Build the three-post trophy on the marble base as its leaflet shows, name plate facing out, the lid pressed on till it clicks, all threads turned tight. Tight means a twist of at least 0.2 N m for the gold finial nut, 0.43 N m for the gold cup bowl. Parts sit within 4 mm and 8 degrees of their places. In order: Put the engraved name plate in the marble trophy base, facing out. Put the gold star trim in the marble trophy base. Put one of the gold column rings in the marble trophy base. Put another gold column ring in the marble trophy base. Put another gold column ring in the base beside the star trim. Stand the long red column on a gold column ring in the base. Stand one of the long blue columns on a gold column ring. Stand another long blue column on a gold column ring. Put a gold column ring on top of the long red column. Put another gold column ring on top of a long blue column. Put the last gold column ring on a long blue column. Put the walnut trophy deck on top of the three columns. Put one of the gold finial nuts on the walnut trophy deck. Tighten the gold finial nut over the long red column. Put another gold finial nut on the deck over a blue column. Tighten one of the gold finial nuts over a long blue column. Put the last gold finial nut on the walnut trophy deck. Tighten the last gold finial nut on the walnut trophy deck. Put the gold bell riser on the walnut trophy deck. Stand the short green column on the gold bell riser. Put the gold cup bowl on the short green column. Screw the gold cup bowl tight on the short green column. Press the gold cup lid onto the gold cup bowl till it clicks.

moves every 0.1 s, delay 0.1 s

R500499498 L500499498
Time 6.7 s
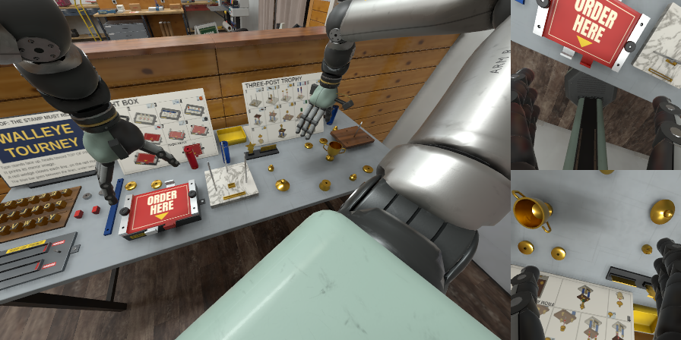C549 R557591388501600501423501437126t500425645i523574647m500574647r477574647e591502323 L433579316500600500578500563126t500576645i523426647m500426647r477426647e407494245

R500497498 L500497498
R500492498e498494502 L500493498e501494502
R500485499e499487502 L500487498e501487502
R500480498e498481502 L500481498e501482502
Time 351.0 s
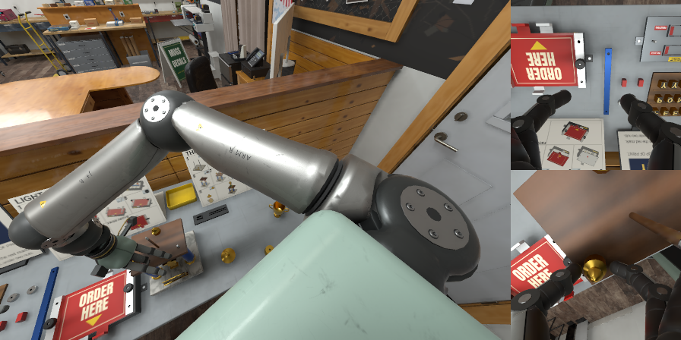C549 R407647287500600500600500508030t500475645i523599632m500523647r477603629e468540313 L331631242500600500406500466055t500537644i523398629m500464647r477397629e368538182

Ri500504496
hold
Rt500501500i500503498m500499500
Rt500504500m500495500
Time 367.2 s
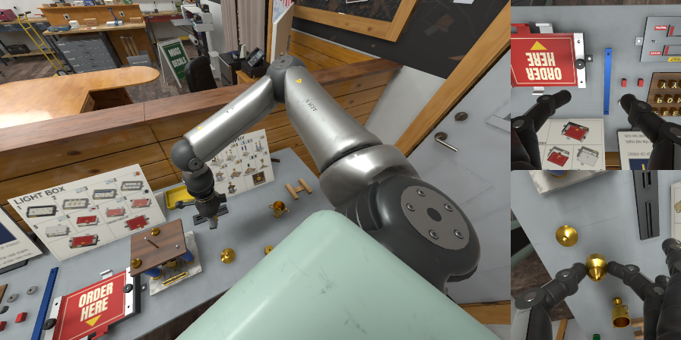C549 R458642316501600500471500596021t500481645i523578645m500519646r477578645e512539352 L331631242500600500406500466055t500537644i523398629m500464647r477397629e367538181

R450488459499484501500
R457491465500487501500
R467494474500490501500
R481496485500494501500
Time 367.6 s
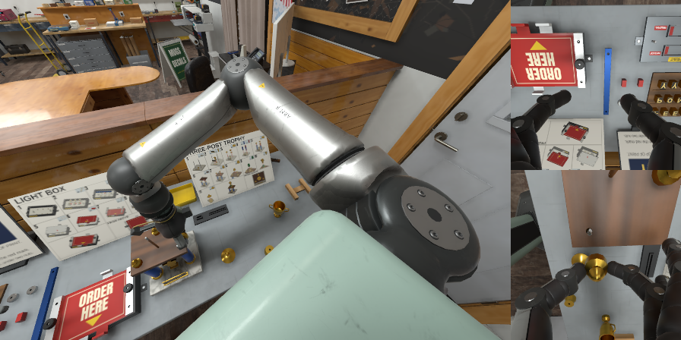C549 R440639303500600500454500589021t500481645i523578645m500519646r477578645e495537343 L331631242500600500406500466055t500537644i523398629m500464647r477397629e368538181

R495498495
hold
hold
hold
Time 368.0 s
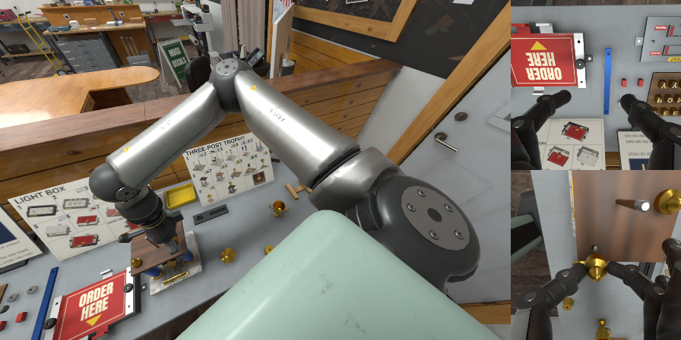C549 R436638300500600500451500587021t500481645i523578645m500519646r477578645e490537339 L331631242500600500406500466055t500537645i523398629m500464647r477397629e368538181

hold
R498507497502500500500
R497514495503500500500
R499511496503500501500
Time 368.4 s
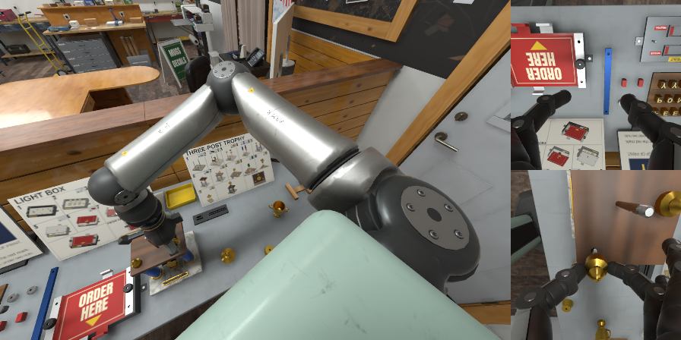C549 R435641300500600502451498587021t500481645i523578645m500519646r477578645e489538339 L331631242500600500406500466055t500537644i523398629m500464647r477397629e368538181

R501503499501500501500
hold
hold
hold
